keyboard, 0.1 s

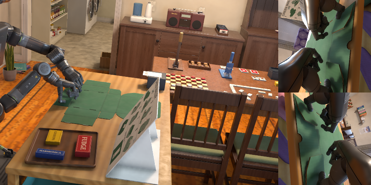R -263 769 1659, 36 90 -24, 75 -12 65, 31, tips 15 16 107, 15 81 111, 6 43 75, -10 41 66, -21 39 59. L -252 769 1805, 39 90 19, -64 12 76, 32, tips 16 -15 108, 15 -80 110, 6 -44 74, -10 -40 66, -21 -39 60. Base. Camera 779, 5 38 92, 99 -12 0

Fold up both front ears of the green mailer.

R> a1 r13 s2 z4 thumb 0 -1 1 L> r13 w2 k1 l1 z4
